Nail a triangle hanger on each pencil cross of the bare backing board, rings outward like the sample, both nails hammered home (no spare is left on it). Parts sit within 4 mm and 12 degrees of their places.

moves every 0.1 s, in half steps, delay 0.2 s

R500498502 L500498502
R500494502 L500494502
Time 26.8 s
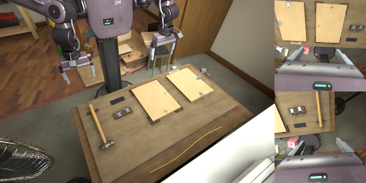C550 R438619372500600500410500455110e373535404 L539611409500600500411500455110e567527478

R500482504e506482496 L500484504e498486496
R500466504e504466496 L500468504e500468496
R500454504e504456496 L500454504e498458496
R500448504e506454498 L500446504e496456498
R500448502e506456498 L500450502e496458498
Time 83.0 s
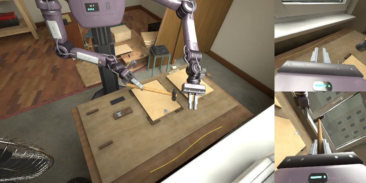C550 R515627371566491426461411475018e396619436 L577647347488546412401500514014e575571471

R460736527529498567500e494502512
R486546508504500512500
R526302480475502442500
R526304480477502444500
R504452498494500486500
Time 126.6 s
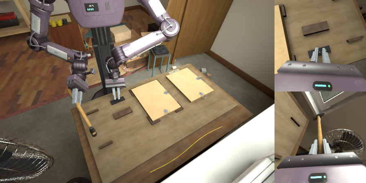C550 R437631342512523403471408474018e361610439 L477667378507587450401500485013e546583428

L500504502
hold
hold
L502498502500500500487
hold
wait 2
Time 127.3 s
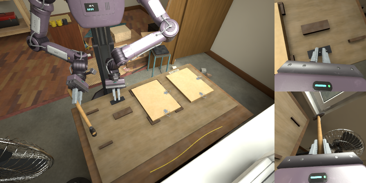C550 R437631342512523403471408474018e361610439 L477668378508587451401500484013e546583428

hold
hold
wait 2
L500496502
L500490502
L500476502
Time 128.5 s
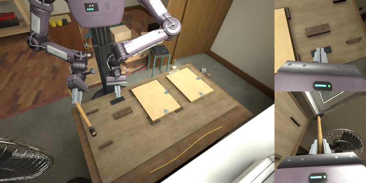C550 R436631342512523403471408474018e361610439 L482660379507589454401499485002e551581431

L608490522508500502500
L608492522e571452573
L608494522e563450579
L606496520e551456583
L606498520
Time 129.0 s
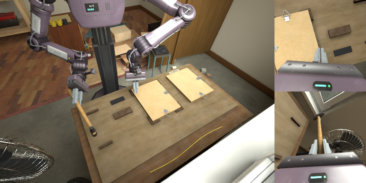C550 R437631342512523403472408474018e361610439 L511657385505591460401499485002e571569450

L606500520
L608502520
L606502520
L592506518
L574510513
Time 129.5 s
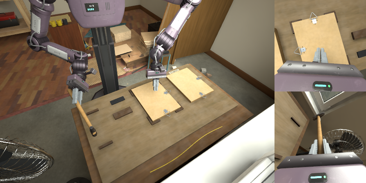C550 R437631342512523403472408474018e361610439 L541658390505591459401499485002e579559472

L544516509
L518520504
L502518502
L498512502
L496506502
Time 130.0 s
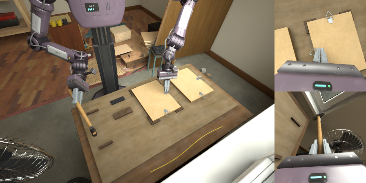C550 R437631342512523403472408474018e361610439 L552663391505591459401499485002e579558477

hold
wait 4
L496498500
hold
hold
hold
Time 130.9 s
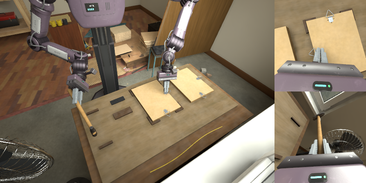C550 R437631342512523403472408474018e361610439 L552663391505591459401499485002e579559476

L502496500
L506494498
L504496498
hold
L498504502
L498510502
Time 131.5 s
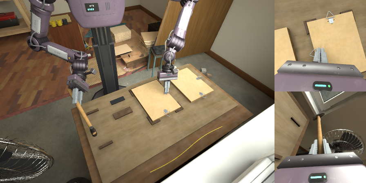C550 R437631342512523403472408474018e361610439 L553663390505591459401499485002e579559476

L498500502
L498490502
hold
hold
hold
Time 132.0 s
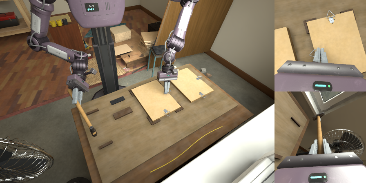C550 R437631342512523403472408474018e361610439 L553663390505591459401499485002e579559476

L498506502e500498490
L498510504
L498500502
L498490502
hold
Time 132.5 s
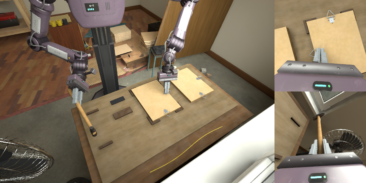C550 R437631342512523403472408474018e361610439 L553664391505591459401499485002e579558476

hold
L498498502
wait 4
L498498504
hold
L498498502500500500512
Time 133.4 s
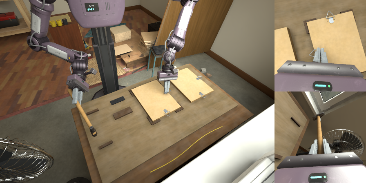C550 R437631342512523403472408474018e361610439 L552663391505591459401499485002e579558476

hold
hold
hold
hold
hold
hold
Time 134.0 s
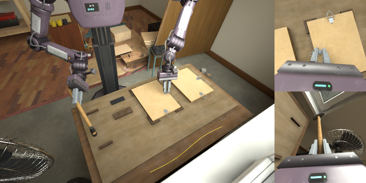C550 R437631342512523403472408474018e361610439 L552663391505591460401499485014e579558476

hold
R514496512496496498500 L498494502
R534496527496492496500 L498486502
R559494545494488492500 L500472502
R581492559494484490500 L504460502498500500500
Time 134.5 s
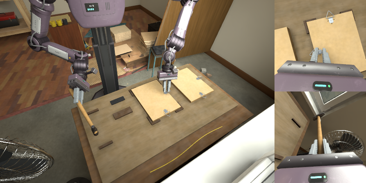C550 R441631344515522404471408474018e362610440 L552662391505591459401499485014e579558477

R593492568494480490500e534516511 L518454496488504498500
R595492570492480490500e534516509 L536454489474510496500
R593492570492480490500 L558464479458518497500
R595492570492480490500 L578472473446524497500
R595494570492480490500 L590478474438524497500
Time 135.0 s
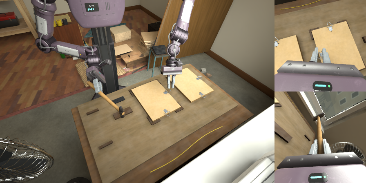C550 R465629362533515407468409474018e371615444 L560651388503582443400498493014e579552488

R593492568492480490500 L586482475440524501500
R593492568494480490500 L566486483452520501500
R593492570494480490500 L540490489466514499500
R591492570492480490500e552510505 L516494496482508500500
R591492572492480490500e554508503
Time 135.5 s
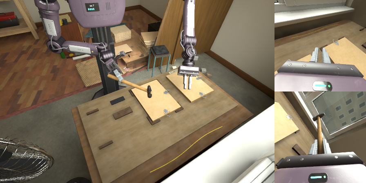C550 R492628381550506414465410473018e383618448 L581647382489548413401500513014e579554490

R589490570494480490500e556506505
R583490565494482490500e554504507
R563494551496486492500e544502505
R541496535496490494500 L498498500
R520496516
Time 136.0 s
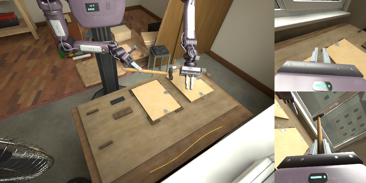C550 R517626399565497424463411472018e397620450 L581647382488545412401500514014e579555490

hold
hold
R496496502500500498500
hold
hold
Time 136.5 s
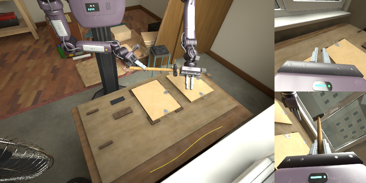C550 R519626400566497425463411472018e398620450 L581647382488545412401500514014e579555489

R502496512496500496500
R502520522498500500500
R483648534513498540500
R463734537525496568500 L498498502
R486544510504498512500
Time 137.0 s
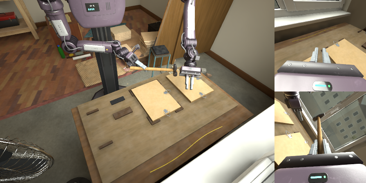C550 R517648406566515426482408465018e399619453 L581647382488545412401500514014e579555489

R524304476479504440500e510502478
R524308474481504444500
R504452496494500484500
R478640520513498540500
R459734531523496570500
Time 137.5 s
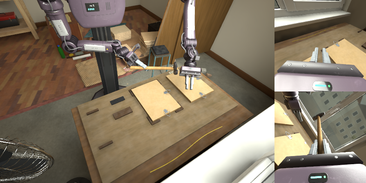C550 R519632403566500425467410471018e400620452 L581647382488546412401500514014e579555489

R486544510504498512500
R526304476479504440500e510500480
R526308474481504442500e518500478
R504454496494500484500e508500494
R478642520513498542500e492500512
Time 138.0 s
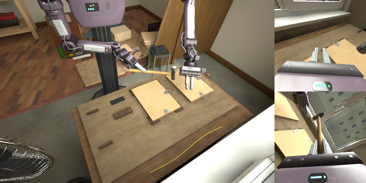C550 R520627403566495425462412472018e400619452 L581647382488545412401500514014e579555489

R459734533523496570500e496498520
R486544510504498512500e498500504
R526304476481504440500e510502484
R526306474481504442500e516502482
R506426494490502476500
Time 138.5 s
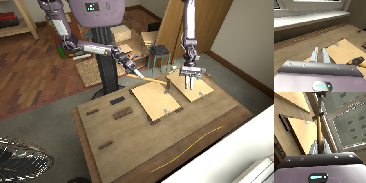C550 R518635404566503425470410470018e399619452 L581647382488545412401500514014e579555489

hold
hold
hold
hold
R496498500
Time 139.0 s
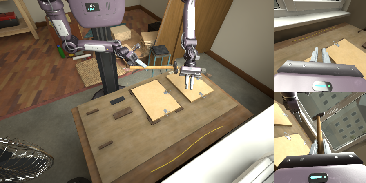C550 R519626403565494425461412473018e400620452 L581647382488545412401500514014e579555489

R494498498
hold
hold
hold
R500496500500498498500
R500520500502498506500
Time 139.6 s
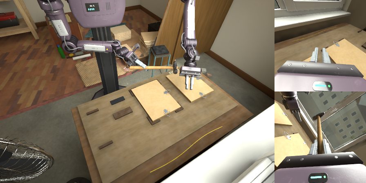C550 R519626403566494425461412473018e400620452 L581647382488545412401500514014e579555489

R480646512515498544500
R462734523523496570500
R488544508504498512500
R528302482481502438500e510500480
R526306482483504442500e516500478
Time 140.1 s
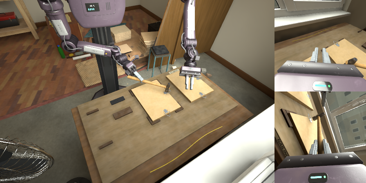C550 R516650404566517427485407465018e398619453 L581647382488546412401500514014e579555489

R502454498494502484500
R478640516511498540500
R460734525521496570500
R486544508504498512500
R528302482481502438500e508502482
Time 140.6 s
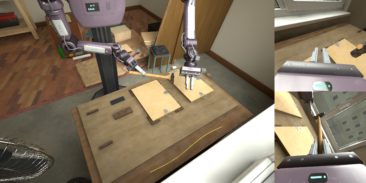C550 R516655405565522427490407464018e399619453 L581647382488546412401500514014e579555489

R526306482483504442500e514502480
R502452496494502484500
R478640516511498540500
R460734525521496570500
R486544508504498512500
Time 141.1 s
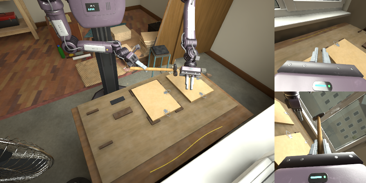C550 R517648404566515426483408466018e399619452 L581647382488546412401500514014e579555489

R528304482481502440500
R528306482483504442500e514500482
R502450496494502484500
R476640516511498540500
R460734525523496570500
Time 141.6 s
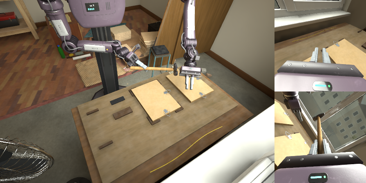C550 R520632402566501425467410471018e400620451 L582647382488546412401500514014e579555489

R486546508504498512500
R528304482481502438500e508502480
R526306482483504442500e514502480
R502452496494502484500
R478642516511498542500
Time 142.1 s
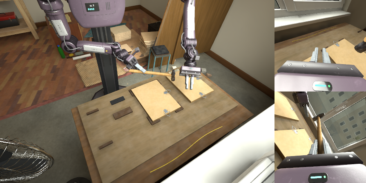C550 R520627402566496425462412472018e400620451 L581647382488546412401500514014e579555489

R460734525521496570500
R486544508504498512500
R528304482481502440500e508500480
R526306482483504442500
R506426494492502476500
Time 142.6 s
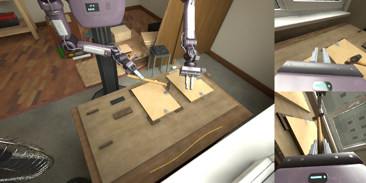C550 R519635403567503426471409470018e399620452 L581647382488545412401500514014e579555489

R498490502
R496496502
hold
R498498502
R496522506500500504500
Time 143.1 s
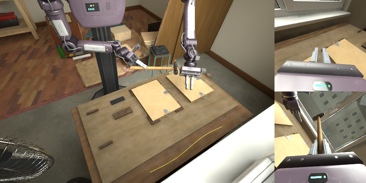C550 R520626402566495425462412472018e400620451 L581647382488545412401500514014e579555489

R478648518513498542500
R460736527523496570500
R486544508504500512500
R528302480481504438500e510502480
R526306480483502442500
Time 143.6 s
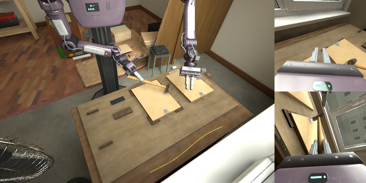C550 R516651405565516426485407466018e399619454 L581647382488545412401500514014e579555489

R502454498494500484500
R476640518511498540500
R460734527523496570500
R486546508504498512500
R528304480481504440500e510500480
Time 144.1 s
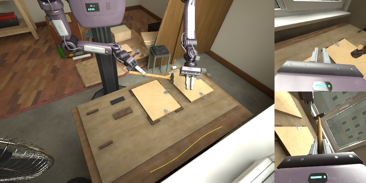C550 R516655405565521427489408464018e399619454 L581647382488546412401500514014e579555489

R526306480481504442500
R502452496494502484500
R476642516513498542500
R460736527523496572500
R486546510504498512500
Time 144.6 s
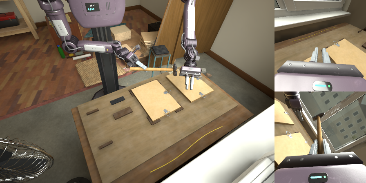C550 R518640403566508425475409468018e399619452 L581647382488546412401500514014e579555489

R528304480481502440500e508502480
R526306480483504442500e514502478
R502454496494502484500e508500494
R476642518511498542500e494500512
R460734527523496570500
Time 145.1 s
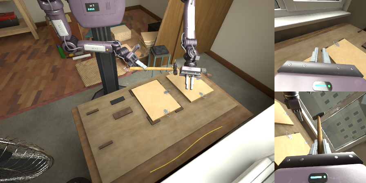C550 R520629402566497425464411472018e400620451 L581647382488546412401500514014e579555489

R488544508504498512500
R528302480481502440500
R526308480481504442500
R502454496494502484500
R476642518513498540500e494500506
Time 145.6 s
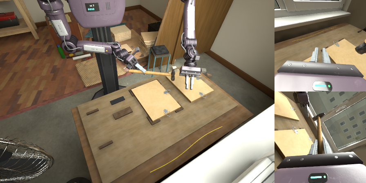C550 R520628402566496425463411472018e400619452 L581647382488545412401500514014e579555489

R460734527523496570500
R486544508502498512500
R528304480481502440500
R526308480483504442500
R502452496494502484500
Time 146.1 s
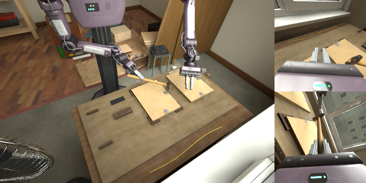C550 R519636403567504426471409469018e399620452 L581647382488545412401500514014e579555489

R476642518511498542500e494500506
R460736527523496570500e498498512
R488544508504498512500e500500502
R528302480481502440500e508500484
R526306480481504442500e512500484
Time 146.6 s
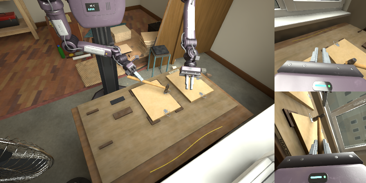C550 R516651405565517426485407465018e399619453 L581647382488546412401500514014e579555489

R502452498494502484500
R476642518513498540500
R460734525523496570500
R486546508504498512500
R528304482481502438500e508502480
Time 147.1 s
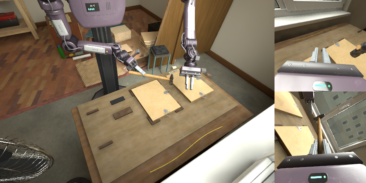C550 R516655405564522427490407463018e399619454 L581647382488546412401500514014e579555489

R526308482481502444500
R506428494490502478500
hold
hold
R500498508498500496500
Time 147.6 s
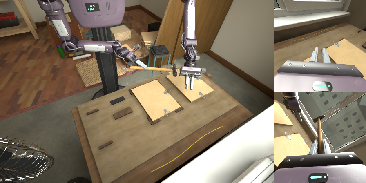C550 R520627402566495425462412473018e400620451 L581647382488546412401500514014e579555489

R502524514498500502500
R486650526513496540500
R467736533525494566500
R488544508504500512500
R524302476477504442500e510502480
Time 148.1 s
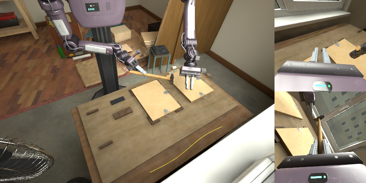C550 R517656407566519427487408464018e400619455 L581647382488546412401500514014e579555489

R522306476479504444500e514502476
R500454496494500484500e506500492
R478640520515498538500e494498512
R463736531525496568500
R488544510504498512500
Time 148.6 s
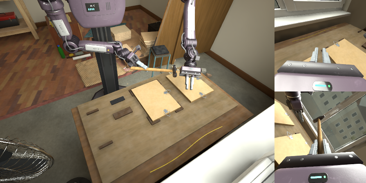C550 R520641405566506425473409469018e401619453 L581647382488545412401500514014e579555489

R526302478479504440500
R524306476479504444500
R502454496492500486500
R478642520513496540500
R461736531527496568500e498498516
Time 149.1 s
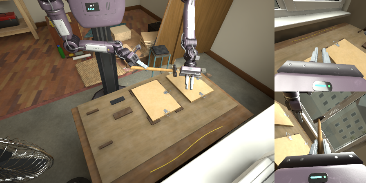C550 R521633404566498425466410472018e401619452 L581647382488546412401500514014e579555489

R488542510504500512500e502500498
R524302476477504440500e510502480
R524306476479504444500
R502452496494500484500
R480640520515496540500
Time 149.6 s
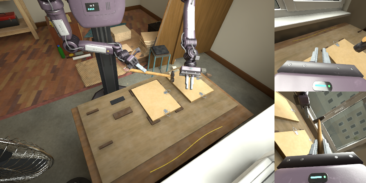C550 R521629404566493425461412474018e402619452 L581647382488545412401500514014e579555489

R463736531525496568500
R488544510504500512500
R524302478479504442500e508502478
R522304476479504444500
R502454496492500484500
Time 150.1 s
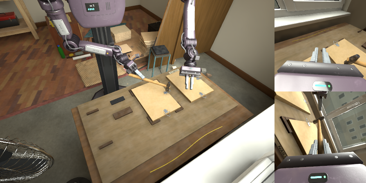C550 R520636405566501425469410471018e401619453 L581647382488545412401500514014e579555489

R480642520513496540500
R463734531525496568500
R486544510504500512500
R524304478479504440500e508500480
R522308476481504444500
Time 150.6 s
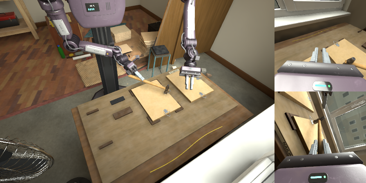C550 R518652407566514426482407467018e401619455 L581647382488545412401500514014e579555489

R504426492490502478500
hold
hold
hold
hold
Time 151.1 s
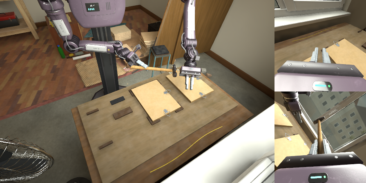C550 R521627404565492425460412475018e402619452 L581647382488546412401500514014e579555489

R500498502496500496500
R500522508498500502500
R486648528515496540500
R469734539529494567500
R488546510506498512500
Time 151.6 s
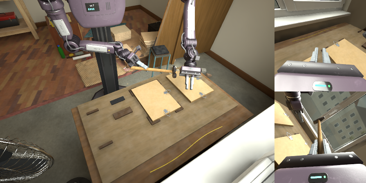C550 R521641406566503425471409471018e402619454 L581647382488546412401500514014e579555489

R522302472475506442500e510502478
R521306470477506444500
R502454494492502486500
R482640524515496540500
R467734541529492567500
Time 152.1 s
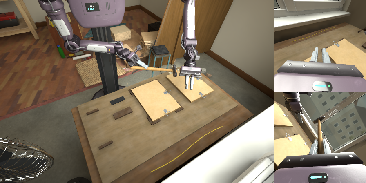C550 R522633405566496425464410474018e403619453 L581647382488546412401500514014e579555489

R488544512504498510500
R521304470475506442500e512502476
R521306468477506444500
R500452494494502484500
R480640524515496540500
